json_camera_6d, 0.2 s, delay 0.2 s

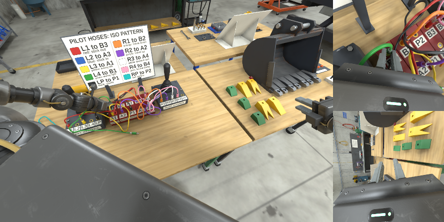R 521 -28 506, 4 -45 89, 42 82 40, 27. L -355 -45 813, 27 -2 96, 91 34 -25, 14. Base. Head 25 53. Camera 693, 0 -60 -80
{"right": {"position": [0.521, -0.028, 0.506], "rotation": [0.906, -0.360, -0.222, 0.421, 0.816, 0.396], "gripper": 0.027}, "left": {"position": [-0.355, -0.045, 0.813], "rotation": [0.324, -0.940, -0.105, 0.908, 0.340, -0.246], "gripper": 0.014}, "base": [0.000, 0.000, 0.000], "head": [0.438, 0.926]}

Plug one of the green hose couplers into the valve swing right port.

{"right": {"position": [0.521, -0.028, 0.506], "rotation": [0.906, -0.360, -0.222, 0.421, 0.816, 0.396], "gripper": 0.027}, "left": {"position": [-0.356, -0.044, 0.811], "rotation": [0.321, -0.940, -0.119, 0.908, 0.341, -0.244], "gripper": 0.029}, "base": [0.000, 0.000, 0.000], "head": [0.437, 0.926]}
